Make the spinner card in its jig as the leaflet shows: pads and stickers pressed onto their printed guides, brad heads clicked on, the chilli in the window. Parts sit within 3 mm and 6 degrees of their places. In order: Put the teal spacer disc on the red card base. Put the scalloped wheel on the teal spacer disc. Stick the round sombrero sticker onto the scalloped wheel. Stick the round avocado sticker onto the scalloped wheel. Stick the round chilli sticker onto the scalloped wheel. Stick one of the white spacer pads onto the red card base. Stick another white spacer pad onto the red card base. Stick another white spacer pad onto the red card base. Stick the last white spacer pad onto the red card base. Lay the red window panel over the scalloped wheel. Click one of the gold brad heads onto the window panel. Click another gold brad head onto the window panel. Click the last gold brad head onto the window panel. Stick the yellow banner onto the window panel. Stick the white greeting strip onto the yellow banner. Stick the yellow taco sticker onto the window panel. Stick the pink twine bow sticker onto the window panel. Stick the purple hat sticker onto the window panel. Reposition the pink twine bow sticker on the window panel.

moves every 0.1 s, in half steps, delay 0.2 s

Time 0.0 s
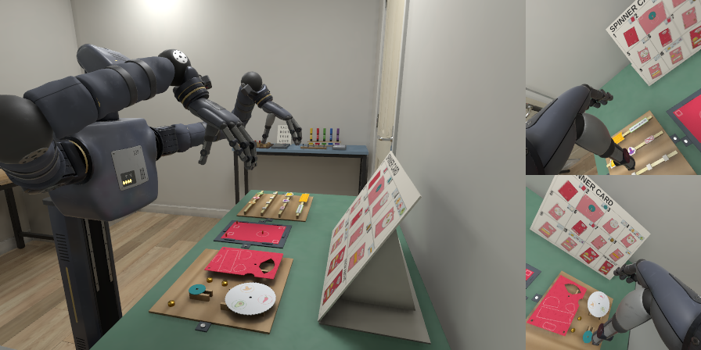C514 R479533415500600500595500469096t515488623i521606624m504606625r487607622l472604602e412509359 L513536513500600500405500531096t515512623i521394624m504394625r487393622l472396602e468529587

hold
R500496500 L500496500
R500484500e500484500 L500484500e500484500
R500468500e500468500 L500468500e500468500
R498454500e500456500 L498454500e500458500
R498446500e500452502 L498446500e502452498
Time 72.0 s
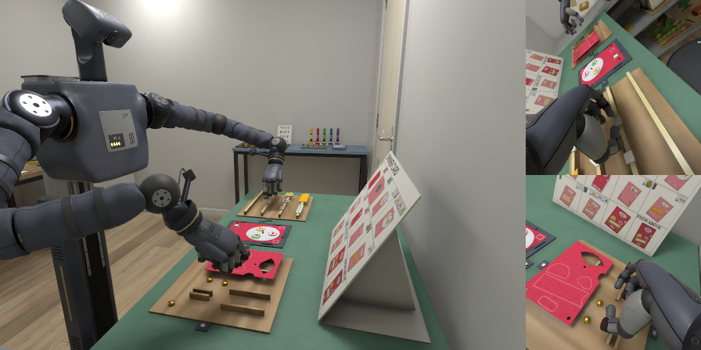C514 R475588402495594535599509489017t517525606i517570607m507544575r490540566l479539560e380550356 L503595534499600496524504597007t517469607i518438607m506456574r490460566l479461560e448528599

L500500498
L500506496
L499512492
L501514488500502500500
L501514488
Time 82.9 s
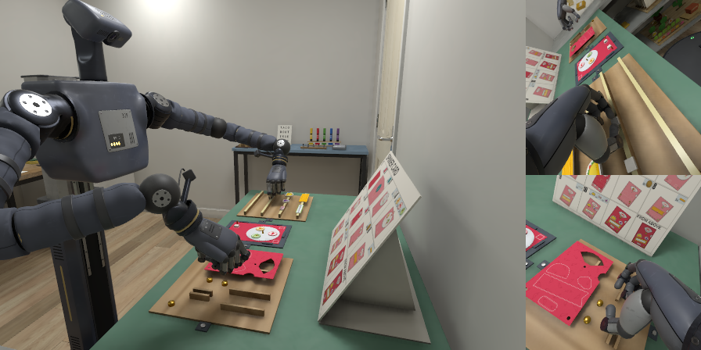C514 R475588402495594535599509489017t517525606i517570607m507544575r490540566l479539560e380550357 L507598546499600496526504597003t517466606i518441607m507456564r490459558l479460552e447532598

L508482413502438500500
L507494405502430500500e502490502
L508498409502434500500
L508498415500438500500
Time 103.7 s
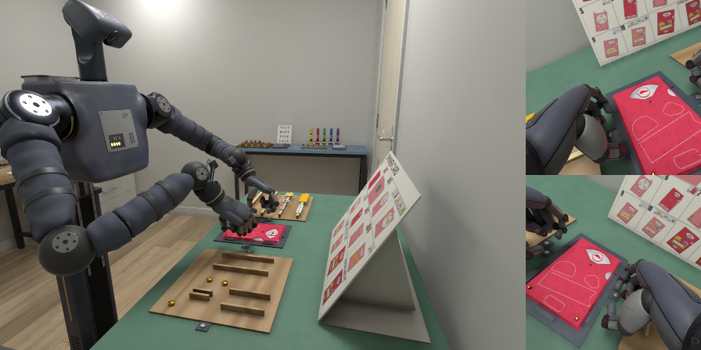C514 R479593454496595531599508489010t517529606i517565608m507544575r490540566l479539560e404568383 L497593495496594468403504526019t517476606i517429607m506457574r490459566l478461560e444550592

R463502381476492496500t500501499i500496498m500500499r500500499l500500499 L571496592518500496500
R464506387476492496500t501500500i500499500r500500501l501500500 L571500594518498496500
R469516400480492496500t500500501r500500501l501500500 L571500594518498496500
R475524422484494495500t500501501r500500501l500500501e444466459 L569500594518498496500
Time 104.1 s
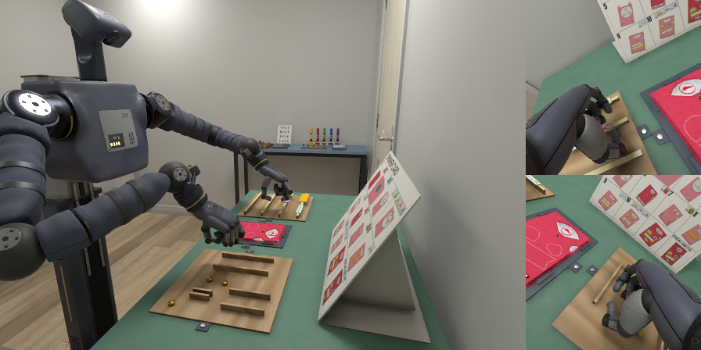C514 R471591429497599514600503495008t517530606i518563608m507544574r490540566l479539559e392559367 L511590513498598478403503525019t517476606i517429607m506457574r490459566l478461560e444540597

R483526447490496497500t500501500i500501500m500500501 L566502590516498497500
R491522467494498499500 L562508583516498497500e508486499
R497514484 L552514570514500497500
R497506494498500500500 L541522555510500497500
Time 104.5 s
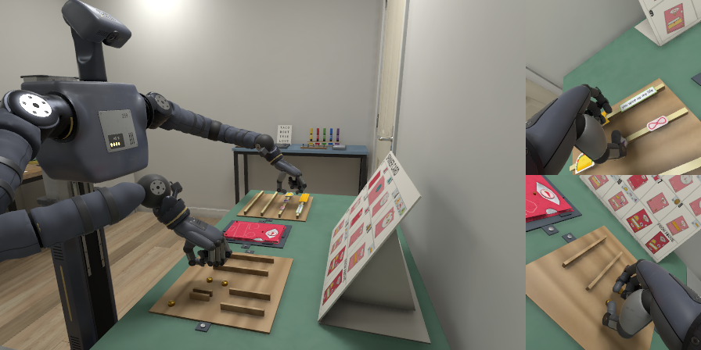C514 R466596411500600502600500499007t518531607i518562608m507544574r490540567l479539560e380552358 L526590533500600491403503524019t517476606i517429607m506457574r490459566l478461560e444535599

L527524536508500499500
R500500500 L518516522
L509508511
hold
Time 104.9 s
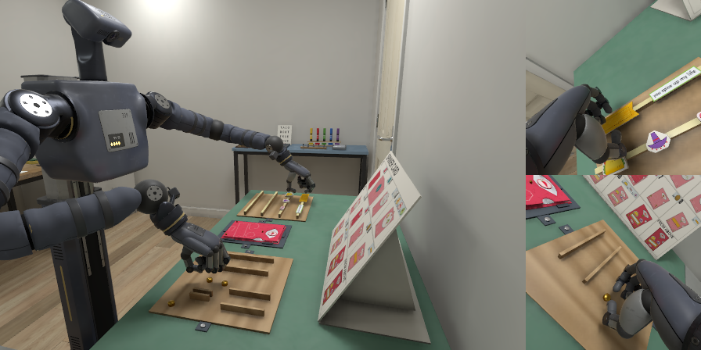C514 R465598409500600500600500500007t518531606i518563608m507544575r490540567l479539560e378552357 L534594545502600498403502524019t517476606i517429607m506457574r490459566l478461560e445535598

hold
R502506500
R504514500
R504518500
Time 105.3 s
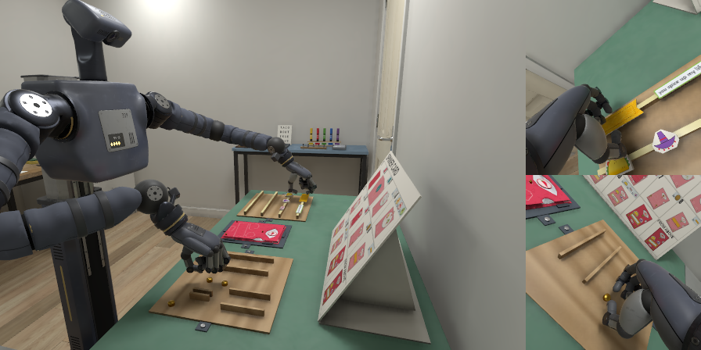C514 R465598409500600500600500500007t518531606i518563608m507544575r490540567l479539560e378552357 L536595547502600499403502525019t517476606i517429607m506457574r490459566l478461560e446535598

R504516500
R504514500
R502512500t500504500i501496500
R500508500t500505500i501495500
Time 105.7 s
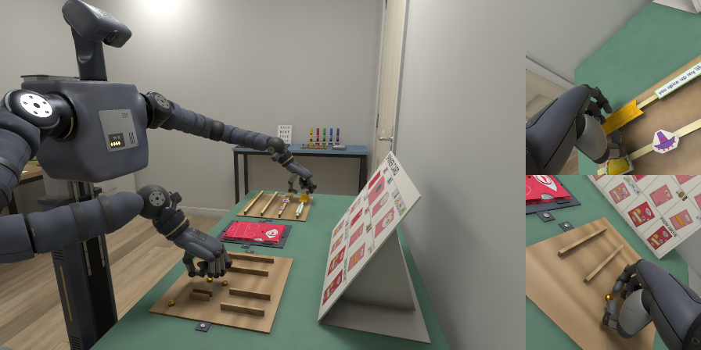C514 R466601409500600500600500500007t518531606i518563608m507544575r490540567l479539560e378553358 L536595547502600499403502525019t517476606i517429607m506457574r490459566l478461560e446535598

R500506500
Ri500496500
Rt500499499i500498499m500500499r500500499l500500499
Rt500501498i500496498m500500498r500500498l500500498 L500502500
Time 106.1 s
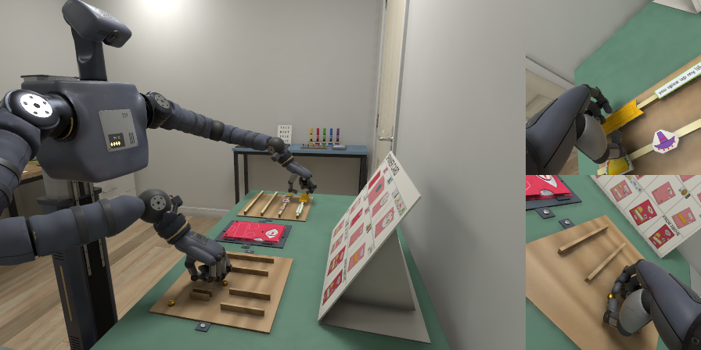C514 R467603409500600500600500500002t518535607i519559608m507544575r490540567l479539560e378554359 L536595547502600499403502525019t517476606i517429607m506457574r490459566l478461560e446535598

Rm500500497r500500497l501500497
Rt501504499m500500497r500500497
R498500500m500500497r500500497l501500497
R500496500m500500497r500500497
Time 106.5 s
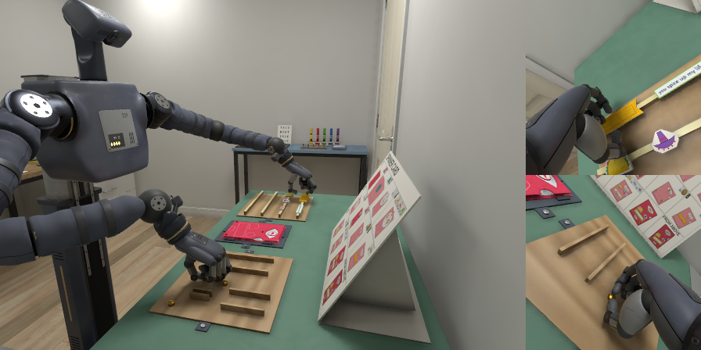C514 R467603409500600500600500500002t517534606i518558607m507544573r490540565l478539559e378554359 L536595547502600499403502525019t517476606i517429607m506457574r490459566l478461560e446535598

R500486500i501496499m500500497r500501498l500501498
R500474502
R507456513500502500500
R517446531500504500500t500504498m500500499r499501499
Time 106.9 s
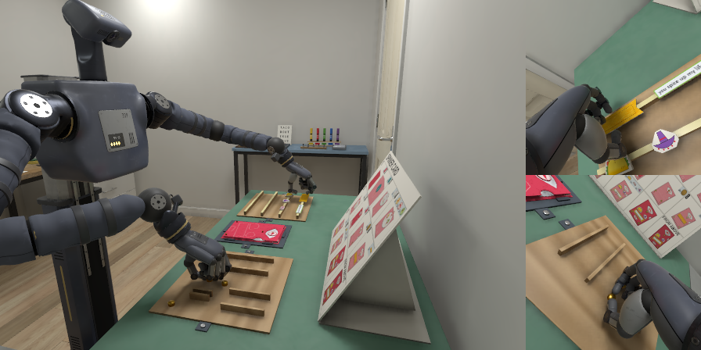C514 R467602409500600500600500500002t518534606i518558608m507544569r490540561l479540555e378554359 L536595547502600499403502524019t517476606i517429607m506457574r490459566l478461560e446535598

R534458565500506500500
R547478594500510500500
R556492613500512500500
R559498619500514500500e609534597
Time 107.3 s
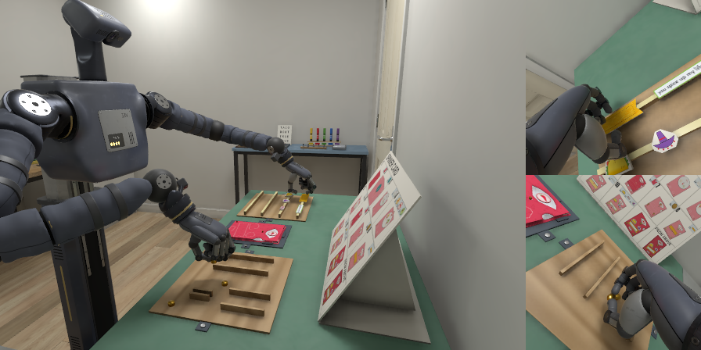C514 R469593413500600500600500498002t518534607i519558608m507544568r490541561l479540555e387555362 L536595547502600499403502525019t517476606i517429607m506457574r490459566l478461560e446535598

R559498621500514500500
R557498619500514500500
R557502615500514500500
R552506610500512498500
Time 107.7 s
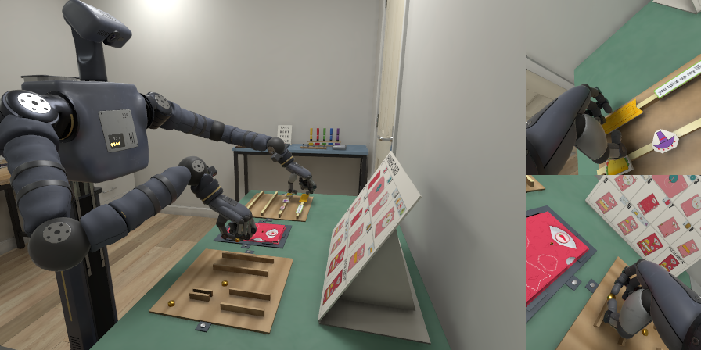C514 R481592437500600500599500488002t517534607i519558608m507544567r490541560l479540555e409563382 L536596547502600499403502524019t517476606i517429607m506457574r490459566l478461560e446535598

R544514592500510498500e548494590
R535522571500508498500
R522522544
R512518527500502500500
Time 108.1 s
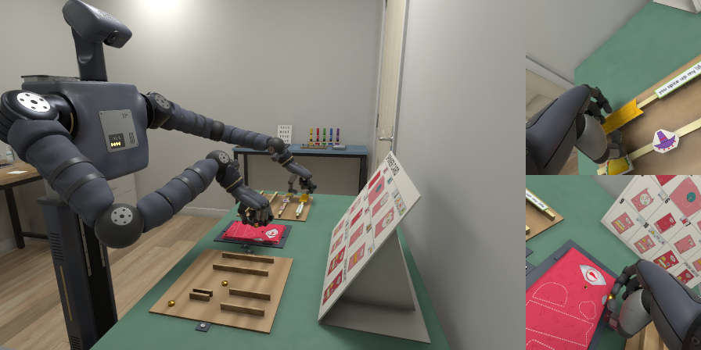C514 R494593464500600500598500478002t517534607i519558608m507544567r490541560l479540555e423564405 L536595547502600499403502524019t517476606i517429607m506457574r490459566l478461560e446535598

R505510512
hold
hold
R498504502
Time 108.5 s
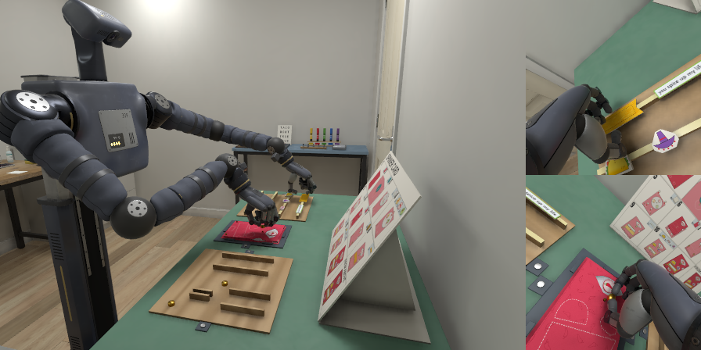C514 R497597470500600500597500476002t517534607i519558608m507544567r490541560l479540555e426564412 L536595547502600499403502525019t517476606i517429607m506457574r490459566l478461560e446535598

R498510504
R498512504
R498510500
R500508500
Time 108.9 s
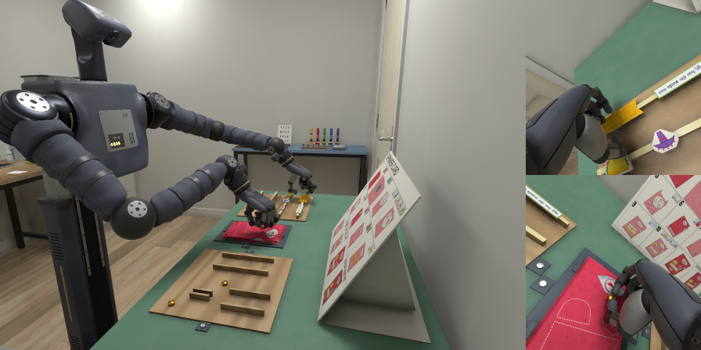C514 R497598471500600500597500476002t517534607i519558608m507544567r490541560l479540555e425564413 L536595547502600499403502525019t517476606i517429607m506457574r490459566l478461560e446535598

R500508498
R500508500
R500508500
hold
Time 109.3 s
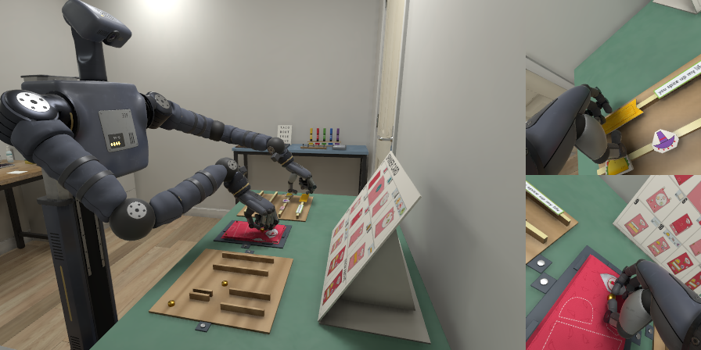C514 R497600471500600500597500476002t517534607i519558608m507544567r490541560l479540555e425565413 L536595547502600499403502525019t517476606i517429607m506457574r490459566l478461560e446535598

hold
Rt501503498r500500499l500500499
R500498500t500501500i500499500l500500499
R500494498t500499500i500501500r500500501l500500501
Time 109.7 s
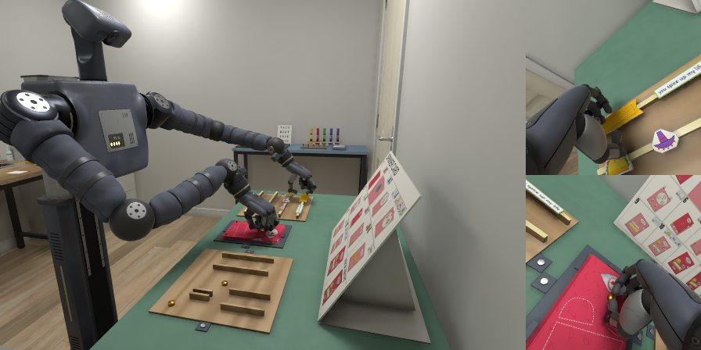C514 R497601471500600500597500476002t517534606i519558608m507544567r490541560l479540555e425565413 L536595547502600499403502525019t517476606i517429607m506457574r490459566l478461560e446535598

R500490498t500498500i500503500r500500501l500500501
Rt500497500
Rt500499500i499503500m500500503r500500502l500500501
Rt500504500i500495500m499500507r500499505l501499505
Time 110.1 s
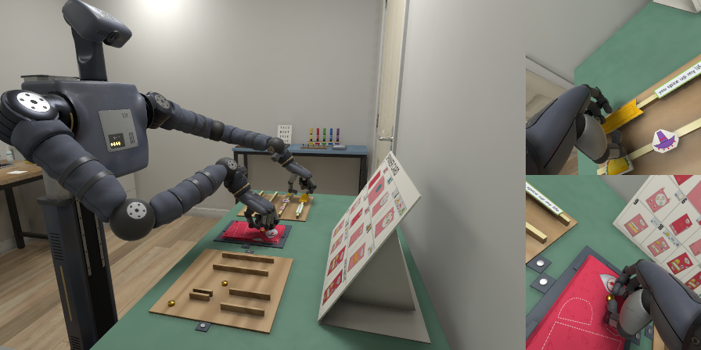C514 R497599471500600500597500476004t517533606i519559608m507544567r490541561l478540555e425565413 L536595547502600499403502525019t517476606i517429607m506457574r490459566l478461560e446535598

R500498500i500495500r500499505
Rt500505500i500495500
Ri500495500
Ri500495499
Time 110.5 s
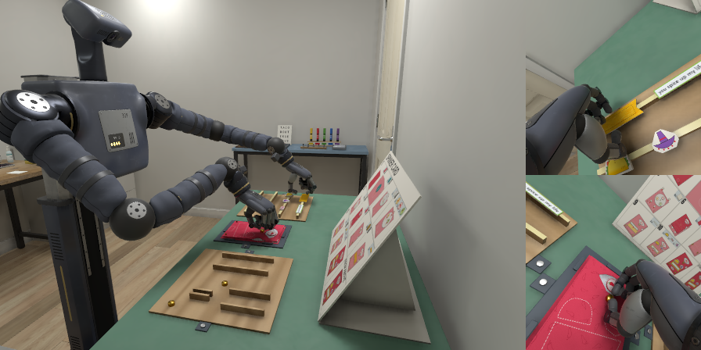C514 R497599471500600500597500476000t517535606i519556608m506543574r490540565l479539559e425565413 L536595547502600499403502525019t517476606i517429607m506457574r490459566l478461560e446535598

Rt500501500
Rt500502500i500497499
Rt500504500
Rt500505500i500499500
R498506500t500500499
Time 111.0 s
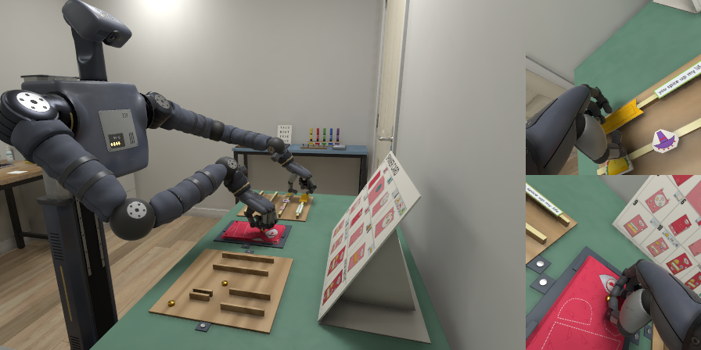C514 R497599471500600500597500476000t517538607i519552608m506543574r490540566l479539560e425565413 L536595547502600499403502525019t517476606i517429607m506457574r490459566l478461560e446535598

R498508500t501502498i501496498m500500499r500500499l500500499
R500506498m500500497r500500497l500500497
Rt501508496i501492496
Rt502513492i502488492m500500497r500500497
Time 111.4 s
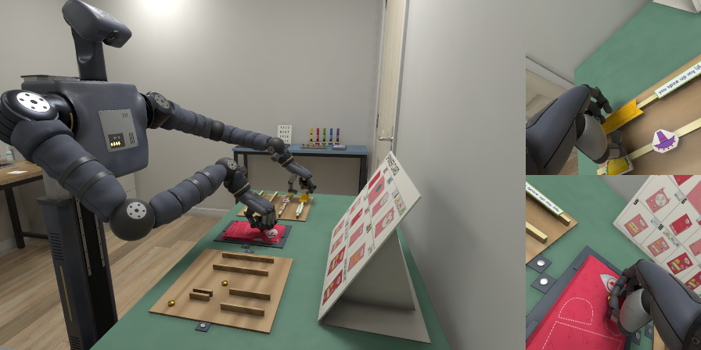C514 R497600471500600500597500476000t517540607i519552608m506543574r490540566l479539560e425565413 L536595547502600499403502525019t517476606i517429607m506457574r490459566l478461560e446535598

Rt502515491i503486491m500500497r500500497l501501498
Ri503487491m500500497l501501498
R500510500m500500497r500500497l501501498
R500520500m500500497r500501497l500500498
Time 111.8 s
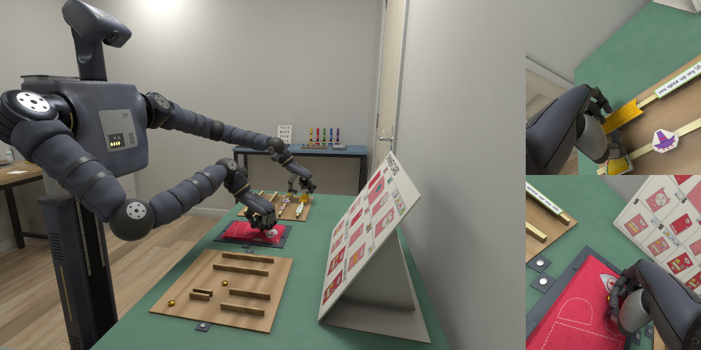C514 R497600471500600500597500476000t517540606i520550607m506544569r490540562l479540556e425565413 L536595547502600499403502525019t517476606i517429607m506457574r490459566l478461560e446535598

R498530498m500500497l500500498
R498540498m500500497r500501497l500500498
R498546498m500500497l500501498
R498550498m500501498r500501498l500501498
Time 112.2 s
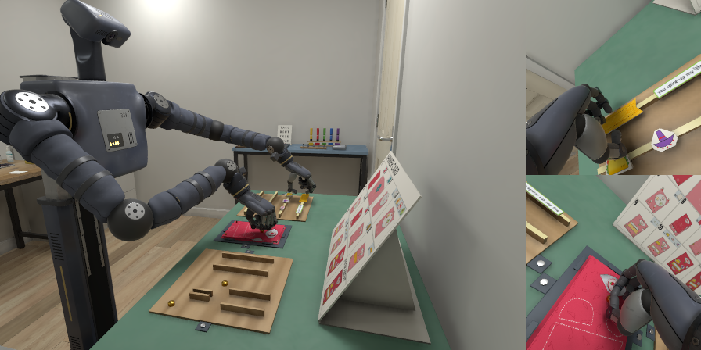C514 R497600471501600500597499476000t517540605i520550606m506544566r490541559l478540553e424565413 L536595547502600499403502525019t517476606i517429607m506457574r490459566l478461560e446535598

R498550498i503487493
Rm500501499r500501499l500501499
R498536498r500502499
R498522498i502487495e502500498
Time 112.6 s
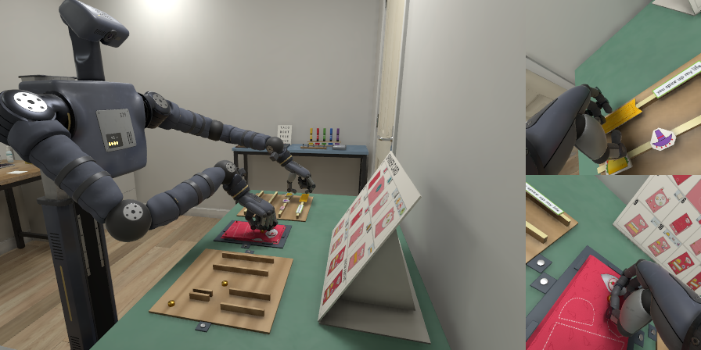C514 R497601471502600501597498476000t517540603i520551604m506545563r490542556l478541551e424566413 L535595547502600499403502525019t517476606i517429607m506457574r490459566l478461560e446535598

R498510498
R498502498i503487494
R498502498
R498502498i503487492
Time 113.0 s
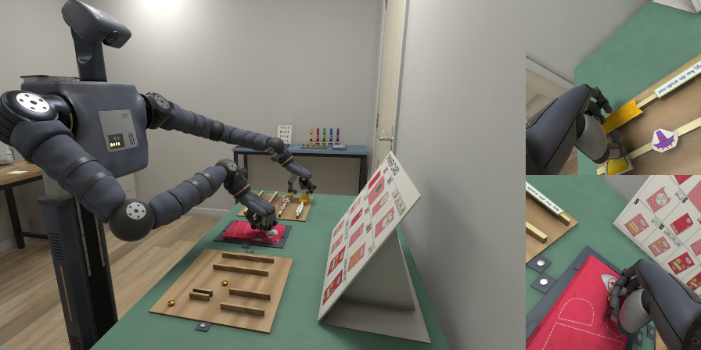C514 R497600471500600500597500476000t517540605i520551606m506545563r490543556l478542551e425565412 L536595547502600499403502524019t517476606i517429607m506457574r490459566l478461560e446535598

hold
hold
R498492498
R498478496t502507495i502494495m500499503r500498502l500499501
R494462480t501497499i500506499m500499507r499499505l501498505
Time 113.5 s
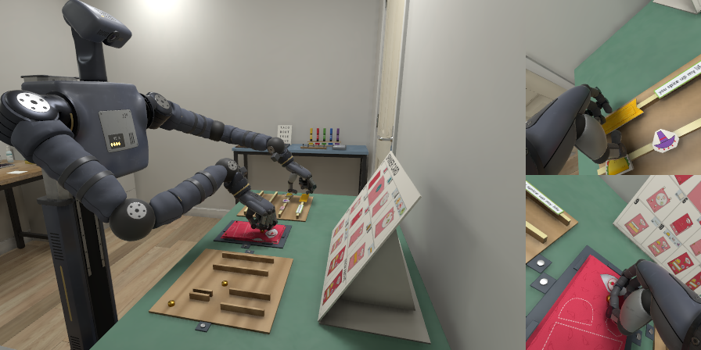C514 R497600471500600500597500476000t517541606i519550607m506545563r490543556l478542551e425565413 L536595547502600499403502524019t517476606i517429607m506457574r490459566l478461560e446535598

R486456459t500491502i498512501m500498509r500498509
R475468426t500490503m500500508
R465484399t500493502r500499505l500500502e460500409
R459496381t500497499i500503500m500500502l500500502e444500395
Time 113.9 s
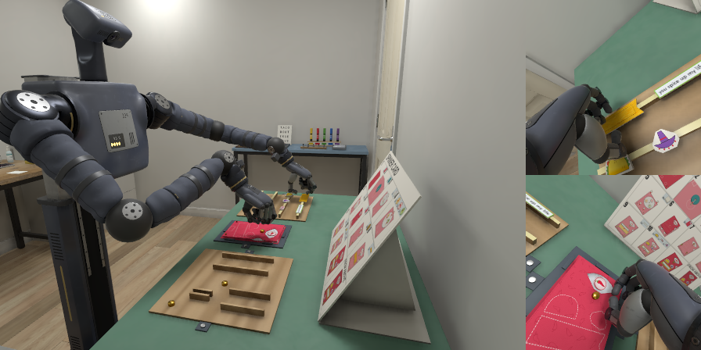C514 R495593467500600500597500476000t518538605i519555606m506543569r490542560l478540555e425564409 L536595547502600499403502524019t517476606i517429607m506457574r490459566l478461560e446535598

R457500375t500499499i500501500m500500502e434498395
R457502375m500500501r500500501l500500502e425494398
R459500375e419484405
R459504379e416478413
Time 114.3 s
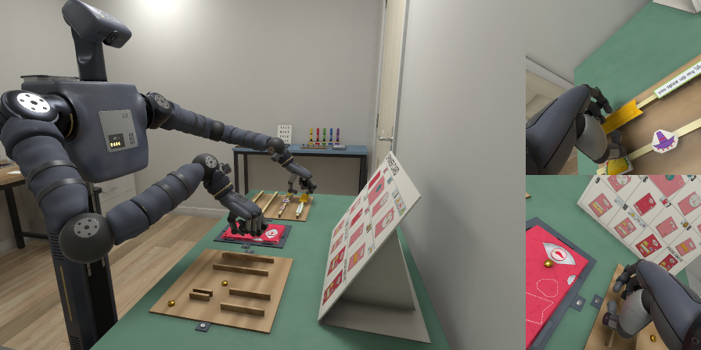C514 R487591443500600500597500476007t517531606i518563608m506543574r490541565l478540557e414564388 L536595547502600499403502525019t517476606i517429607m506457574r490459566l478461560e446535598

R460510387l501499501e417476423
R467518407e426478440
R475526428
R486524453
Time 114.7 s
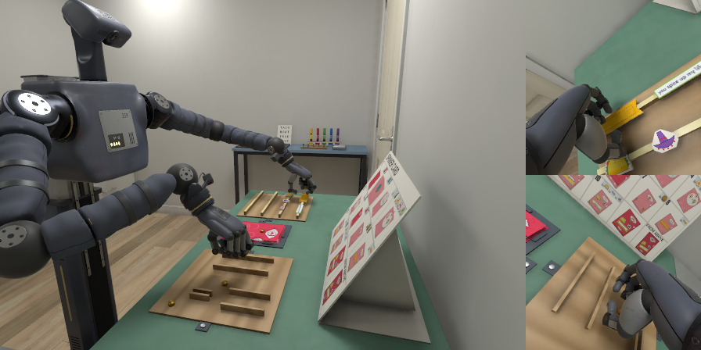C514 R478592417500600500597500476007t517531606i518563608m506543574r490541566l478540559e396560369 L536595547502600499403502525019t517476606i517429607m506457574r490459566l478461560e446535598

R492520473
R495512488
hold
R500500500
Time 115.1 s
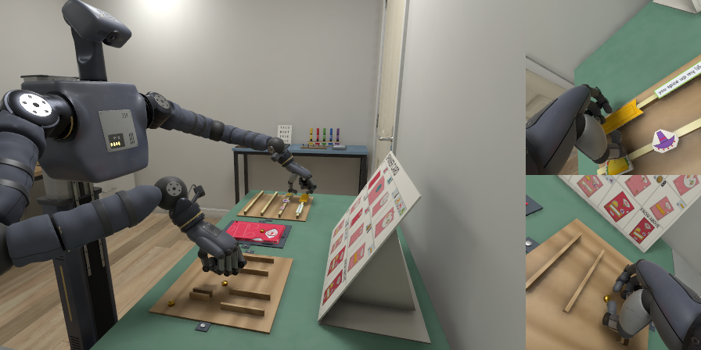C514 R475597406500600500597500476007t517531606i518563608m506543574r490540566l479539559e386557363 L536595547502600499403502525019t517476606i517429607m506457574r490459566l478461560e446535598

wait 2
R502506500
R504512498
R506518497
R506518495
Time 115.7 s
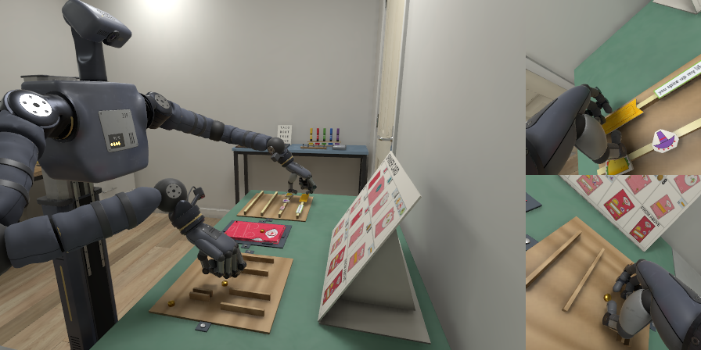C514 R475598406500600500597500476007t517531606i518563608m506543574r490540566l479539559e386557363 L536595547502600499403502525019t517476606i517429607m506457574r490459566l478461560e446535598

R502516498
R500512500t500504500i500496500
R500508500t500505500i500495500
R500506500
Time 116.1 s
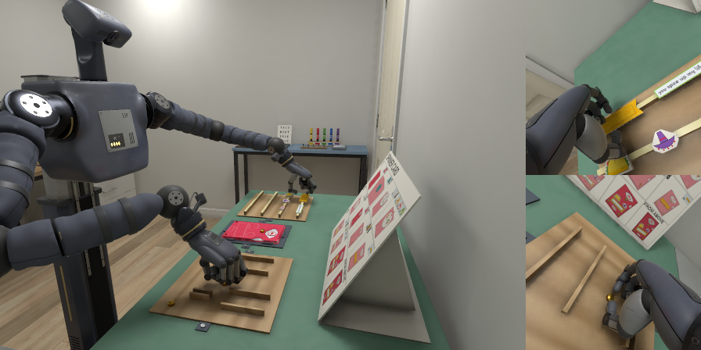C514 R476602405500600500597500476007t517531606i518563608m506543574r490540566l479539559e386558364 L536595547502600499403502525019t517476606i517429607m506457574r490459566l478461560e446535598

Ri500496500
Rt500498499i500498499
Rt501501498i501496498m500500498r500500498l500500499
Rm500500497r500500497l500500497
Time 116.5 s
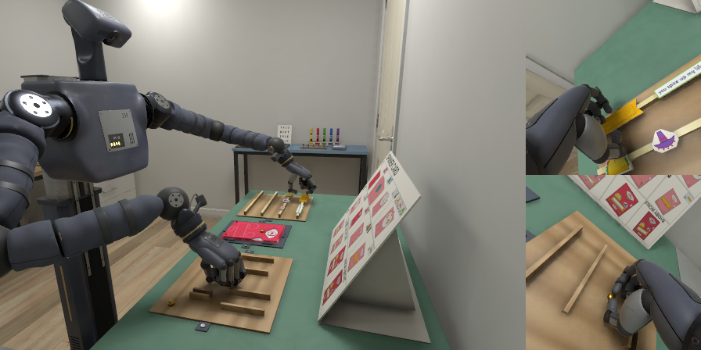C514 R476603405500600500597500476001t517535607i518559608m506543574r490540566l479539559e386559364 L536595547502600499403502525019t517476606i517429607m506457574r490459566l478461560e446535598

Rt501503499m500500497
Rm500500497r500500497
R500500500t500503499i500496499m500500497r500500497l500501498
R500498500m500500497
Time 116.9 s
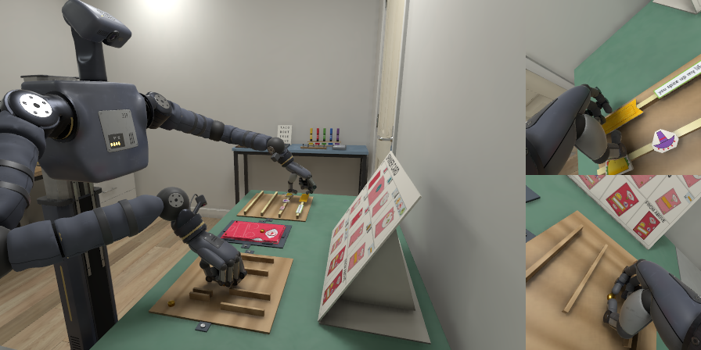C514 R476603405500600500597500476002t518534606i519558607m506543571r490540564l479539557e386559364 L536595547502600499403502525019t517476606i517429607m506457574r490459566l478461560e446535598

R500492498r500501498l500501498
R500484498
R501468506
R500452518
